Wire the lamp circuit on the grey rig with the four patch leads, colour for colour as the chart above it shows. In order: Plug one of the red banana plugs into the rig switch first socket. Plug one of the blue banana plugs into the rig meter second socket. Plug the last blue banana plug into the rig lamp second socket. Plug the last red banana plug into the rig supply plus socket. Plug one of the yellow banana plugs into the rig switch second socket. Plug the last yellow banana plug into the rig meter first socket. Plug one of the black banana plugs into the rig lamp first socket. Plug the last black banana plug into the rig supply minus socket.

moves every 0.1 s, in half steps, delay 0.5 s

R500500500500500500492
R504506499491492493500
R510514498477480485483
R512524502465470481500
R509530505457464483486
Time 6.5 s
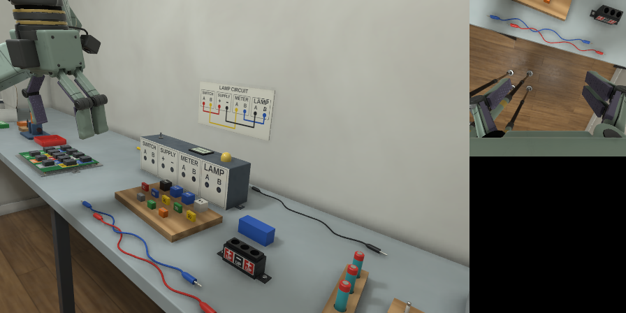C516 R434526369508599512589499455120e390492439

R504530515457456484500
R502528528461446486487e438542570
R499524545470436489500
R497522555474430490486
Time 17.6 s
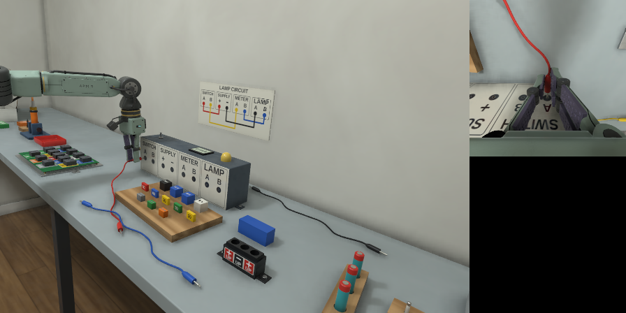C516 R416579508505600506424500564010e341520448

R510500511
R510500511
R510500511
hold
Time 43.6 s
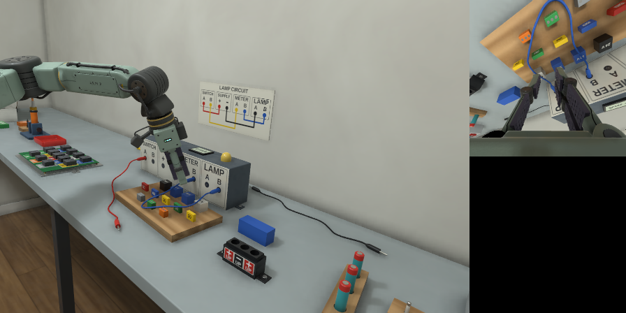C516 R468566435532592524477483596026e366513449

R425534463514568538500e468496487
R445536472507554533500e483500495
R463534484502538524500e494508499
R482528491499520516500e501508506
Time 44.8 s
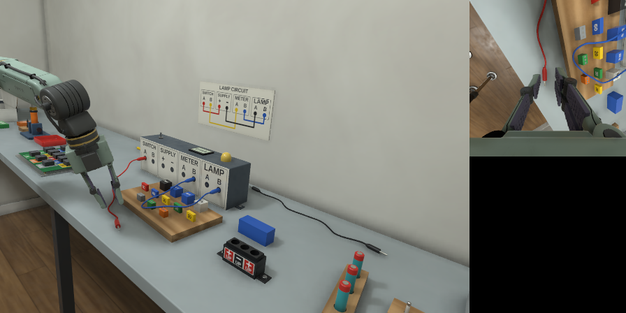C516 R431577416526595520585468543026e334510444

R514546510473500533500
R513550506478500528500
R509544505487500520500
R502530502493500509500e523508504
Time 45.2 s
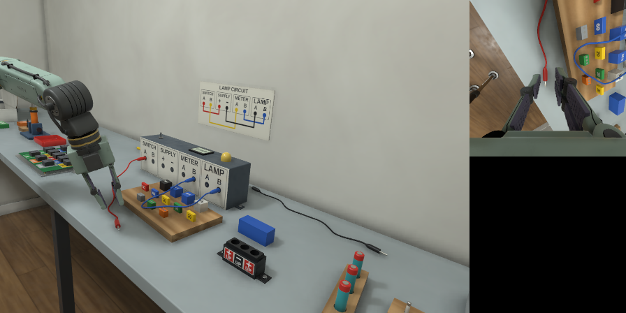C516 R431578417523596518586472543027e335510444

R500518502498498502474e506500501
R500508500e502500500
R500504500500500500500
hold
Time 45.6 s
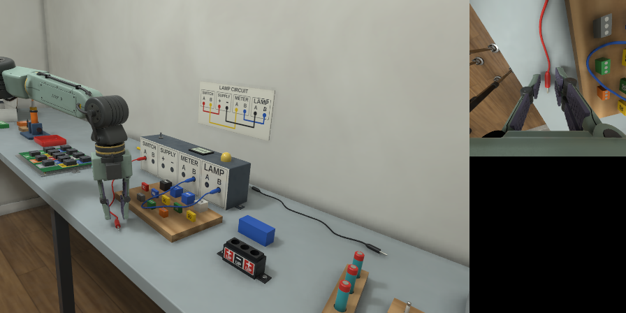C516 R434588418503600502589497546026e347515448

hold
hold
hold
hold
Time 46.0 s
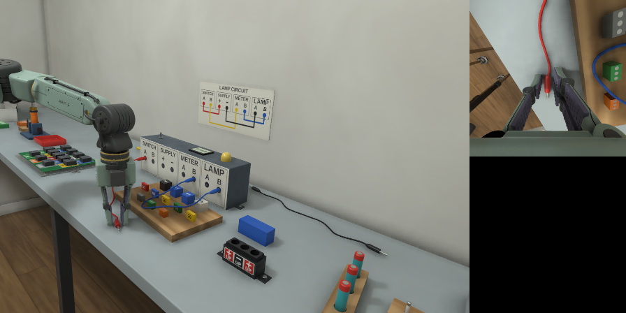C516 R434591418500600500588500547017e350516449

R500492500
R500480502502498498500
R498462511505490495500
R493450521509478491500
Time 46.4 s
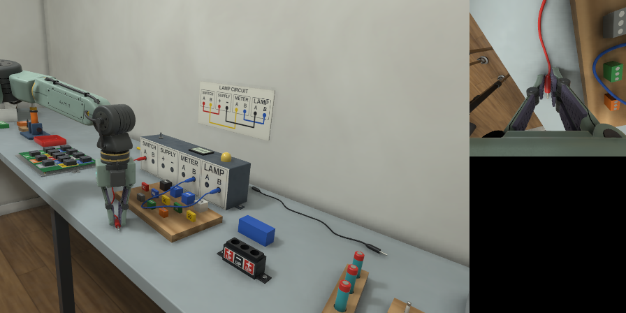C516 R434591418500600500589500546011e350517449

R492434540513460480500e444460476
R495426557518442471500e429456471
R503432581520424460500e426468469
R509444598519412452500e434510482
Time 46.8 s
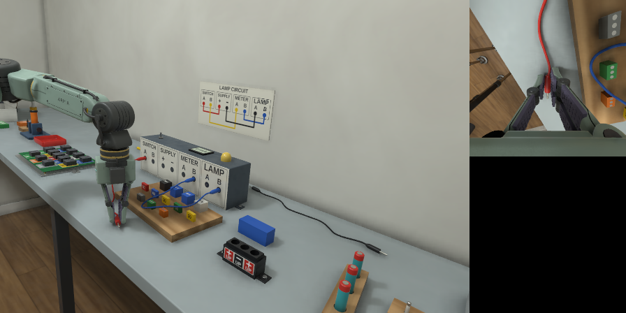C516 R434589419501600501588499547010e349516449

R516460615509406454500e455534495
R519478621496406462500
R514494627480404475500
R502504625468406487500e527516514
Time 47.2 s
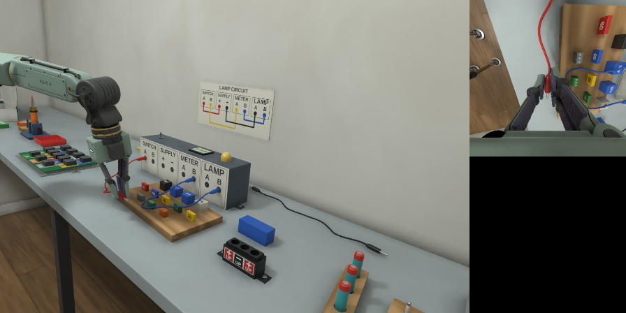C516 R433575428514598513567480572010e339508445

R491510625459406496500e543512517
R488516617458412505500e554512520
R492526601463426508500e562514521
R497534582469442509500
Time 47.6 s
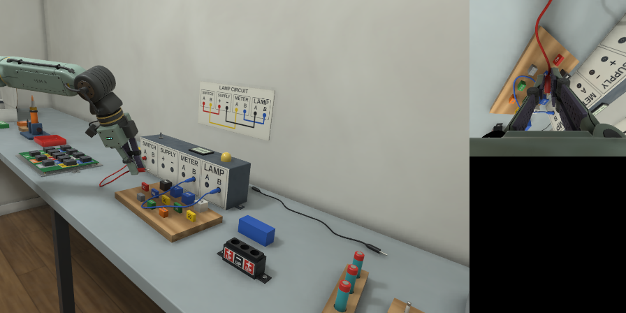C516 R436568451527591531502468595010e330512443

R503538556479462509500
R507536533487480508500
R507528517493492507500
R503520508495498505500
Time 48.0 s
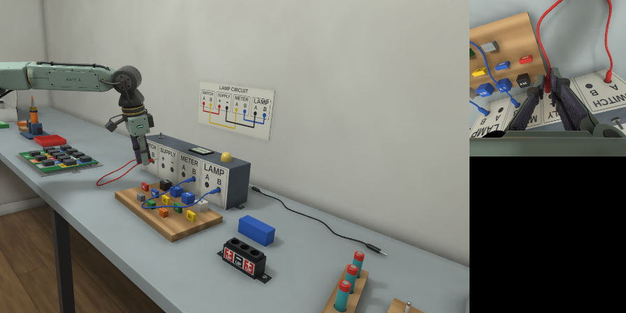C516 R435570476512598516442494581010e337515446

R502510502
hold
hold
hold
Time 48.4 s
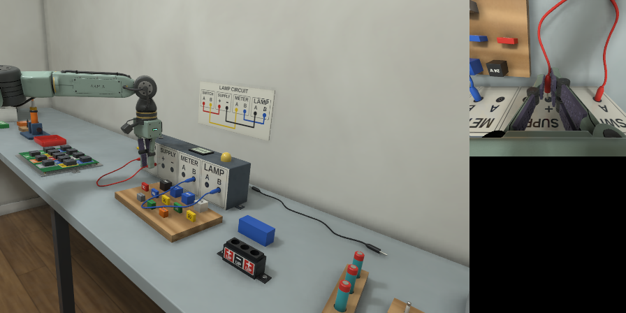C516 R435577487503600504424500565010e349520450

R503500504
R505500505500498500500
R507500507
R507500507500498500500
R507500509500498500500
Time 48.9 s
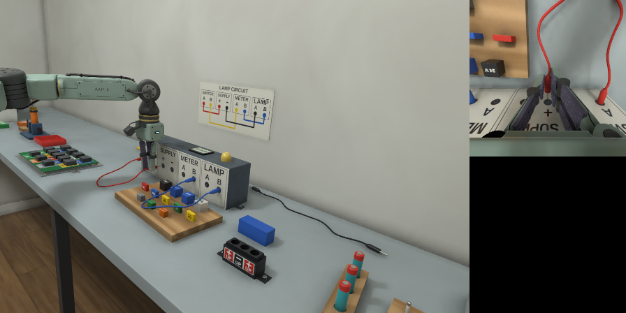C516 R436579487502600502424500565010e351521450

R507502509
R507500509
R508500511
R510500511
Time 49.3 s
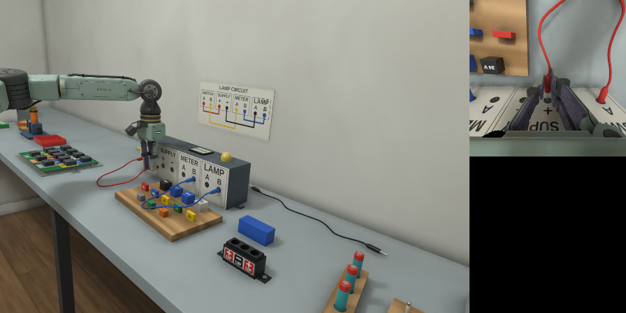C516 R437579488502600502423500564010e353521450

R510500511
R510500511
R510500511
R510500513
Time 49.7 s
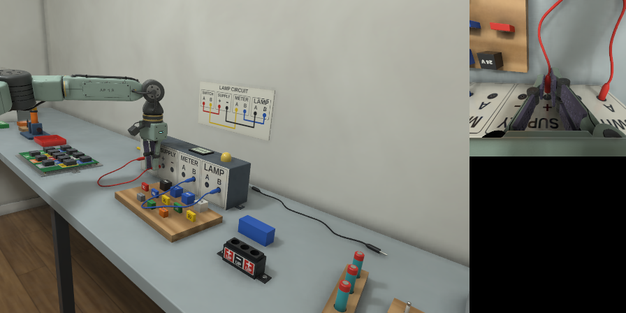C516 R438579490501600502423500564010e355522451

R512500512e512494500
R512500512
R510500511
hold
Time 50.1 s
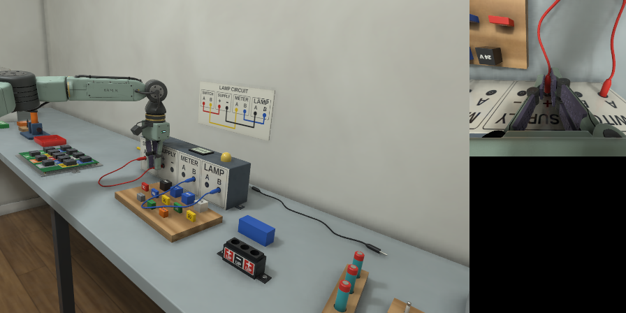C516 R439579492501600501423500564010e357522451

hold
R505500503
R500502498
R497500496
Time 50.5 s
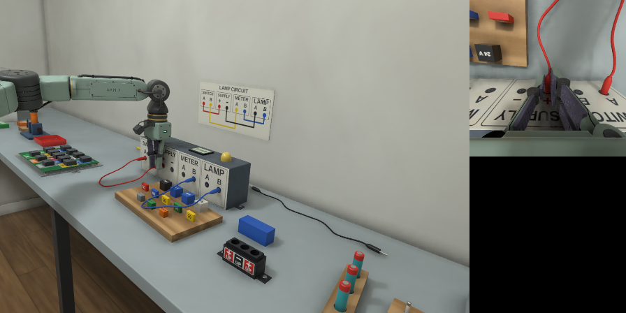C516 R440579493500600500423500564010e360522451

hold
R500500498
hold
R500500498500500500516
hold
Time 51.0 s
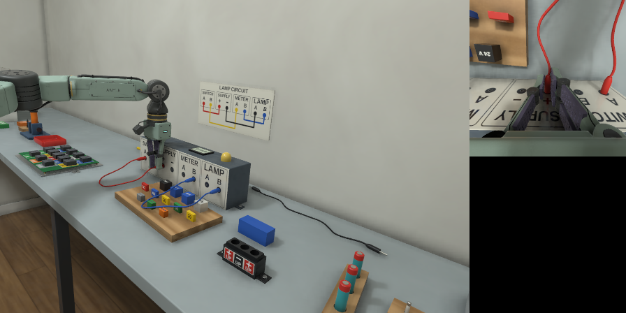C516 R440579493501600501423500564010e359522451

hold
hold
hold
hold
hold
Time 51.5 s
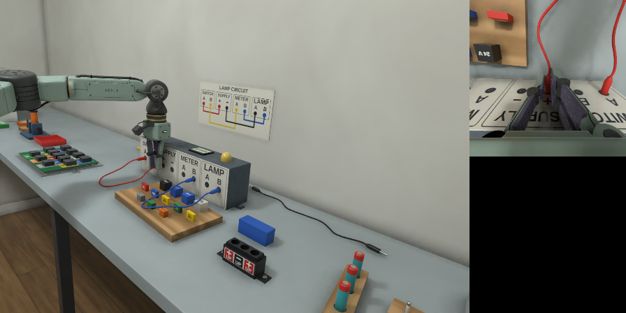C516 R440579493502600502423500564010e358522451

hold
R498494498
R495488495
R491476491500498500500
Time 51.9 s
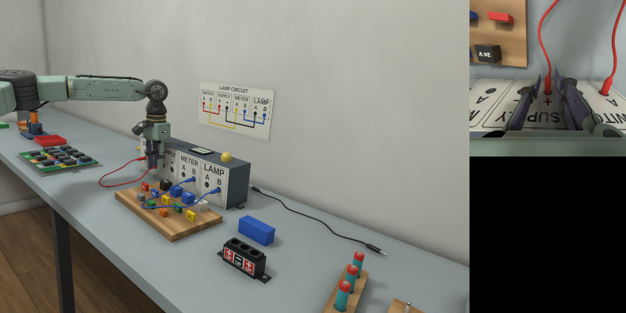C516 R440579492502600502423500564026e358522451

R484470488500494500500
R474462488504484497500
R462460492509470494500e445466486
R451462500516454487500e422464480
R441466509521438480500e407468474
R436474516528428471500e393478466
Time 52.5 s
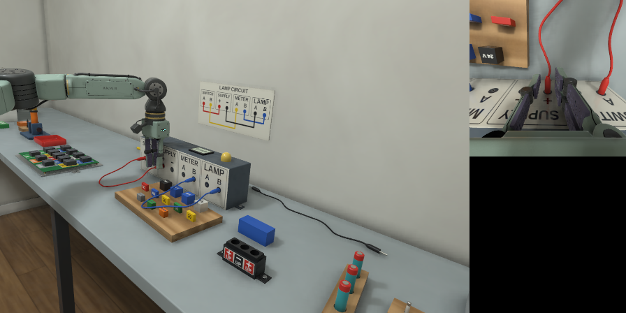C516 R439577491502600502423500563026e357521451

R430480521533418464500e386482457
R430484519530420461500e396488454
R432484519524422460500e410496455
R432488519514424461500e425502459
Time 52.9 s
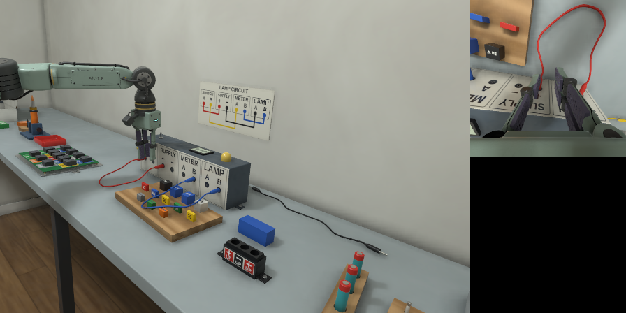C516 R432569490505599510411500546026e346515448

R438492516505432465500e442506467
R444500515495440470500
R454508513490450477500
R465516512488462486500
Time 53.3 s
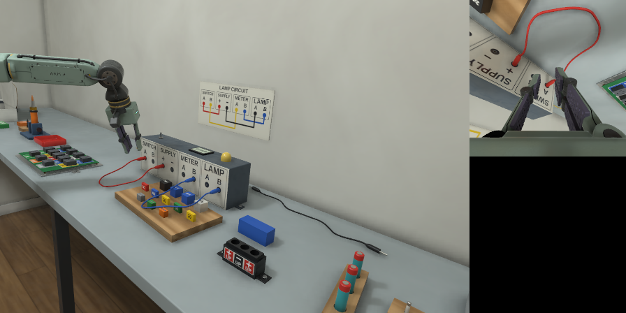C516 R418564494515592536402518496026e324511440

R477520510489474492500
R489520506489486498500
R497516505
R501510504496498501500
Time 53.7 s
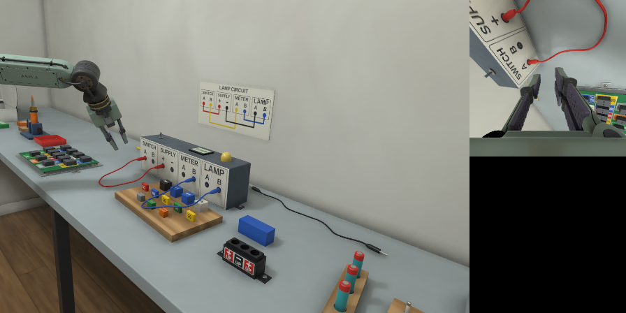C516 R405563497516585549422542454026e311512433

hold
R500500500
hold
hold
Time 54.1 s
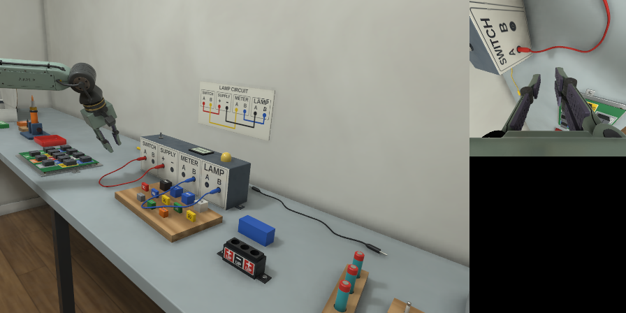C516 R400566499513588545437542435026e310515433

B505503500
B514509500
B525516500
B534522500
B543527500
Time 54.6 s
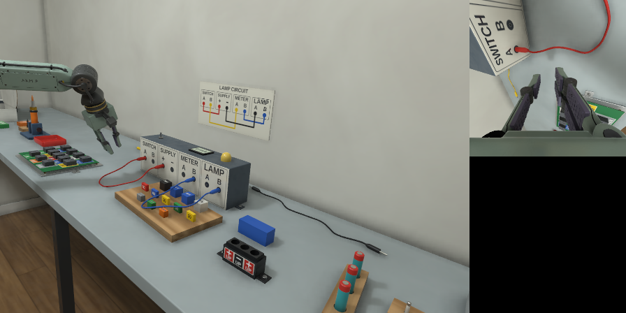C516 R400567500512589544437541434026e310516434

B550531500
B555534500
B558537500
B559537500
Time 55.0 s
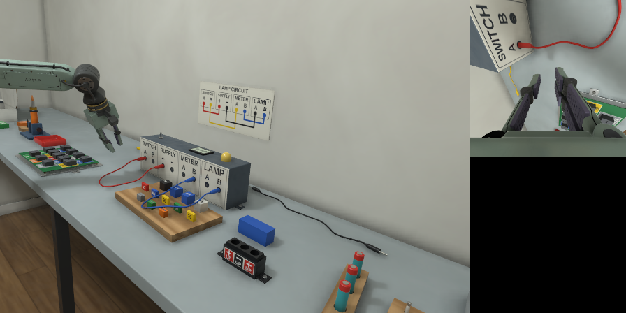C516 R399567505512589544437541434026e310516440

B558537499
B554534499
B549531500
B543527500
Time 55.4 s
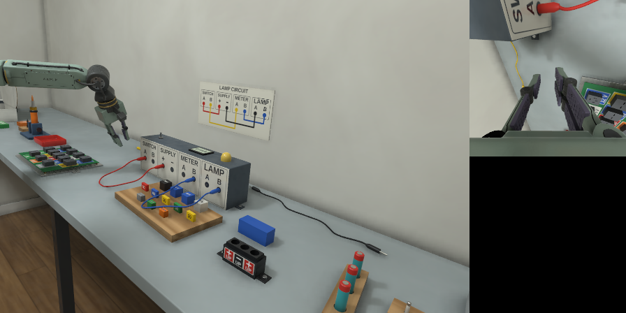C516 R398567528512589544437541434026e309516463

B535522500
B526516500
B515510500
hold
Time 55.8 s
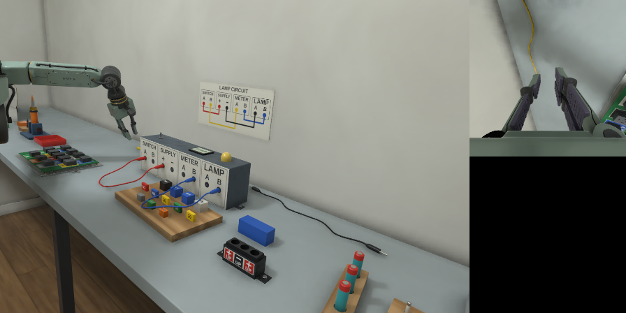C516 R397567556512589544437541434026e307516491

hold
R500498498
hold
hold
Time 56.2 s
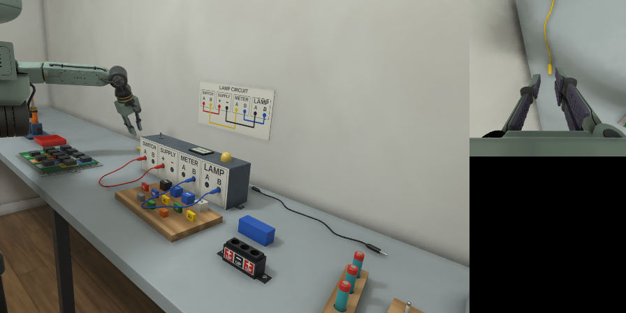C516 R396568575512589544437541434026e306516509

hold
R501508506494500501500
R502518512486500504500
R503536522473500508500
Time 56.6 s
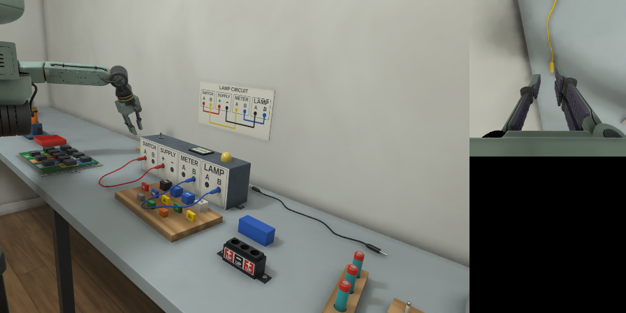C516 R396567576512589544437541434026e306516510

R505550530463500510500
R508558535457500511500
R508560535457500513500
R507558529463500512500e583526538
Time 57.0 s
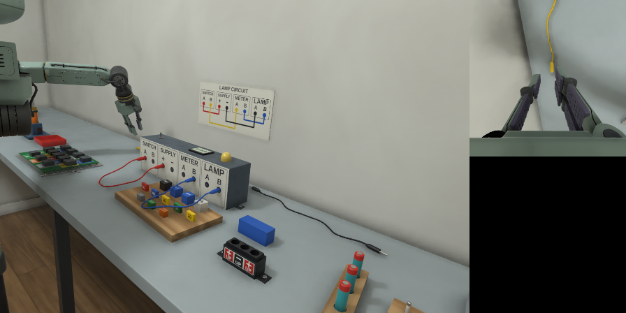C516 R396568576512590543437540434026e307516511

R503552520475498508500
R500540512488498504500
R501532506496500501500
R500522502
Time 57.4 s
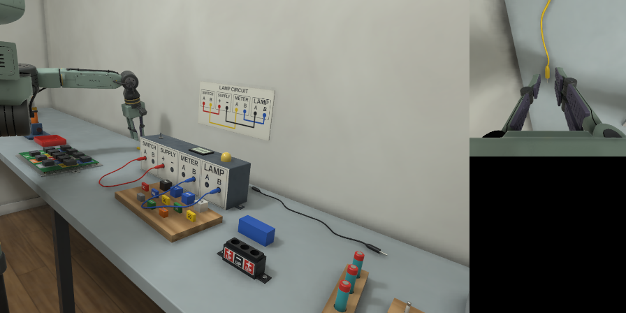C516 R396577582506598520435519427026e318521518

R500512500500500500474
hold
R500504500
hold
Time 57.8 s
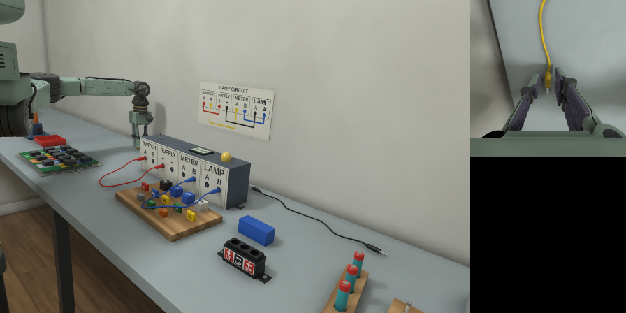C516 R397588586500600500435500424026e331526524

hold
hold
hold
hold
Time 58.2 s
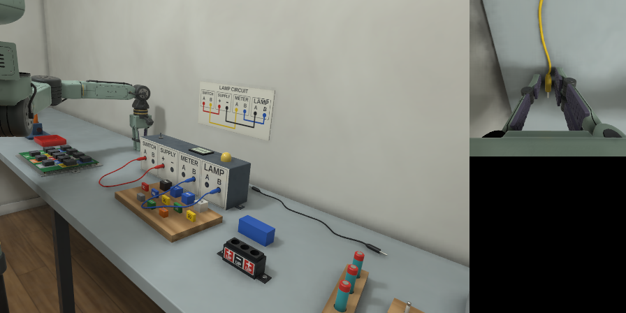C516 R397591586500600499435500424022e332528525

R500492500
R500482500502500500500
R498462500506502499500
R498444498512506498500e480464489
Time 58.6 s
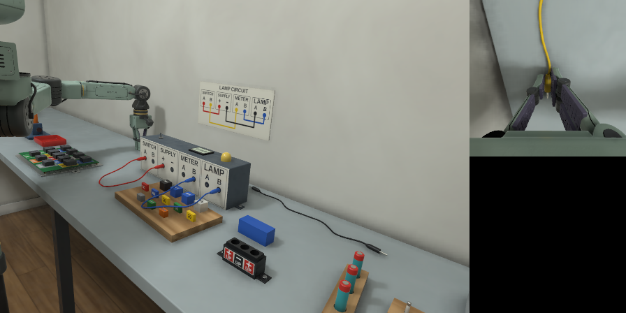C516 R397591587500600500435500424011e332529525

R496416499521510495500e465448481
R495396497529512493500
R493380497539516492500
R493370497547520493500e434440454
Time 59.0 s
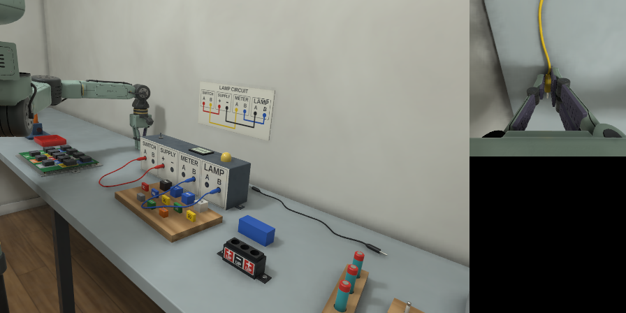C516 R397589587500600500435500424010e331528525

R491364497554522494500e433438446
R493364495552522496500e441444447
R493366495547522501500e455470460
R491364495539520504500e469482472
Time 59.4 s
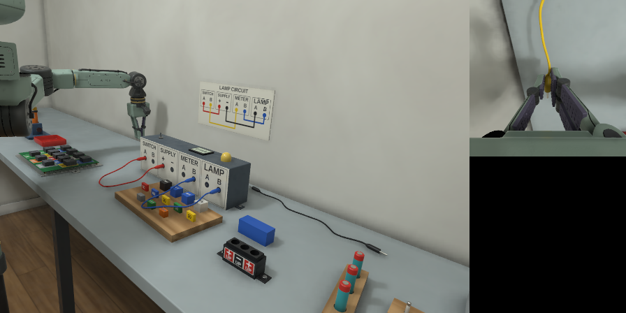C516 R397574586504599514430512429010e324519521

R491364495530518507500e488496490
R491364495520518511500e505484495
R491368495512518514500e523482506
R489368496507518517500e533468507
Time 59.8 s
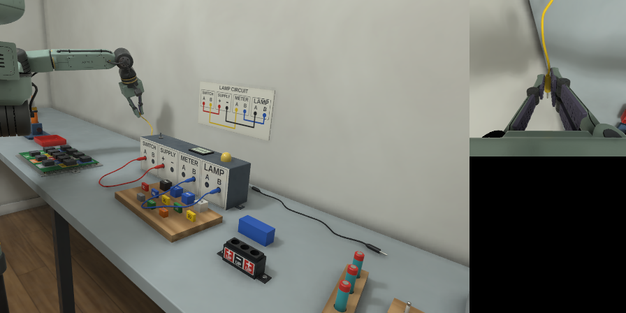C516 R395547585512588546422538449010e311507511

R487364496505518517500e545468513
R485370494503516518500e550458506
R484388490503514518500e541450493
R489402483503516518500e532446483
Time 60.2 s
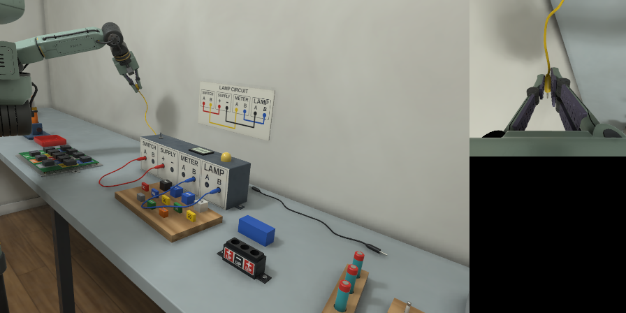C516 R394519584516576563415543470010e308504507

R491436469502518516500
R495474452500520514500
R498522436500518514500
R500554421498518514500
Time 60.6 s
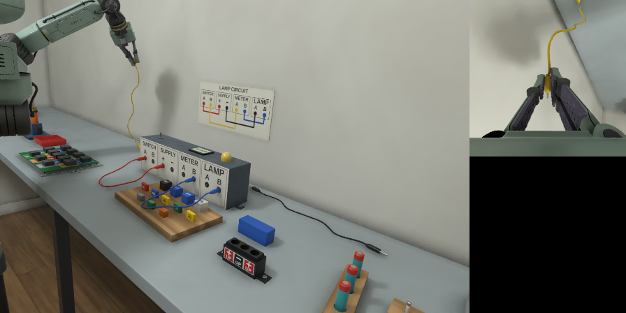C516 R391491583516576564407534483010e316497509

R502578411498520512500e443536487
R503590406496520511500e440532477
R507596404496520511500e444534480
R509598401494522511500e454542489
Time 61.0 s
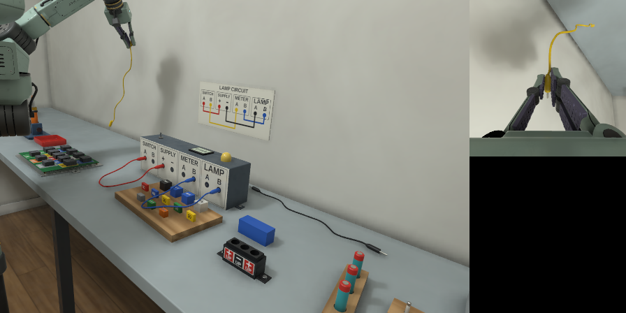C516 R389477577515576563403523496010e319490506

R516598406493522509500e467544497
R522598409493522509500e476544504
R533598416493522507500e489538510
R542602417491524506500e501538518
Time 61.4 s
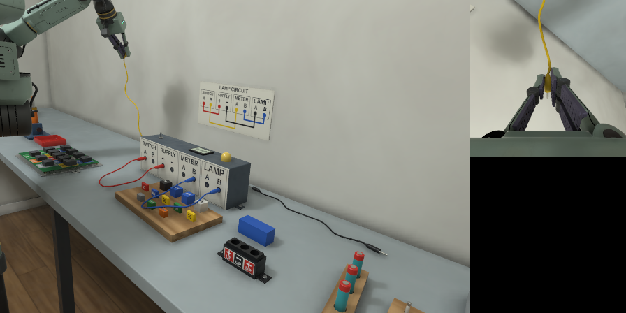C516 R389491559517577561401514509010e308496503

R548604422487524506500e512532524
R553602425485524508500
R555600427481524509500
R555600425476524512500
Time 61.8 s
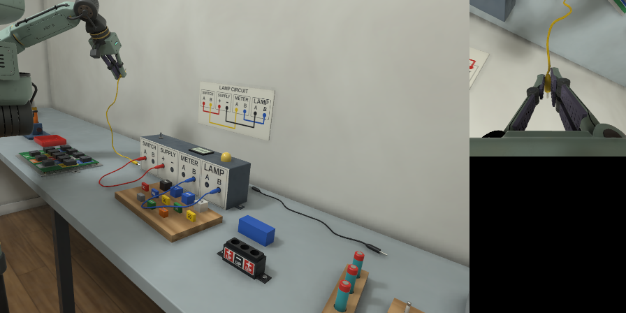C516 R392510540520580557403507524010e300504501

R555602423472526517500e562514545
R553600425473524518500
R550598431473522520500
R547596438473520522500
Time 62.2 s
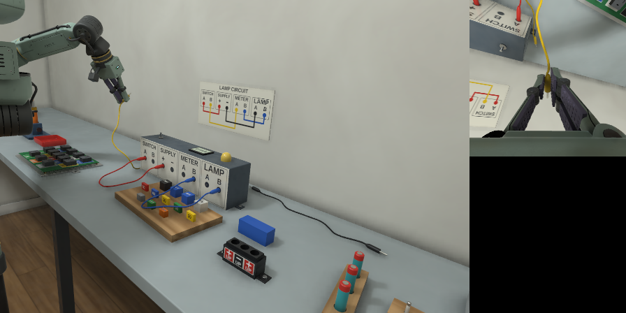C516 R401531524524585548408504539010e302510506

R541588451475518522500
R537582464477514520500e574524531
R525566482482508515500
R517550493488504512500
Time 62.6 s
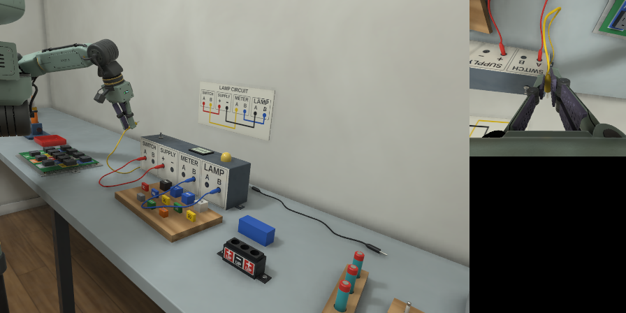C516 R413552508521594528416503554010e315514515

R510532500491502507500
R505518503
R500508502498500500500
R500502502
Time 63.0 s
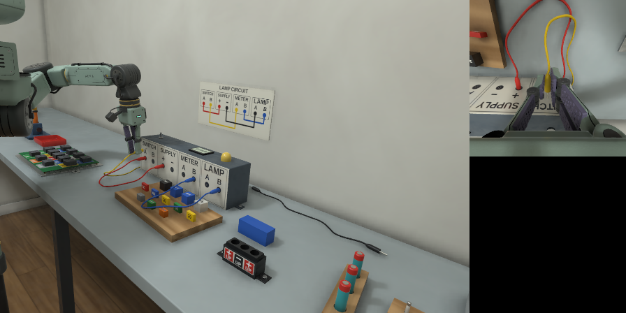C516 R421571498508599509423500564010e332518523

hold
hold
hold
hold
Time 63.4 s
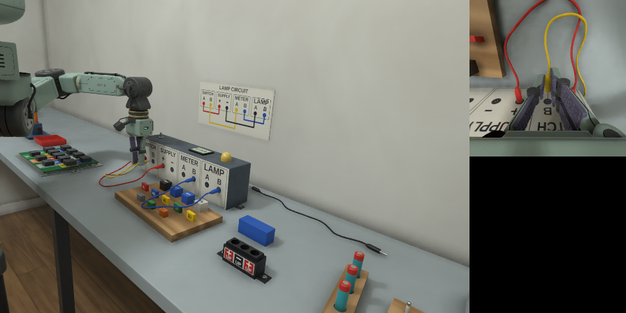C516 R424579497501600502424500565010e337522525

R500500502
R503500506
R505500507
R507500509
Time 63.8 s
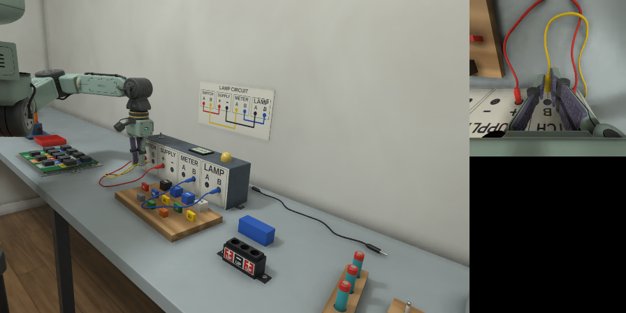C516 R424579498502600501424500565010e337523525

R509500509
R509500509
R507500509
R507500509500498500500
R508498511
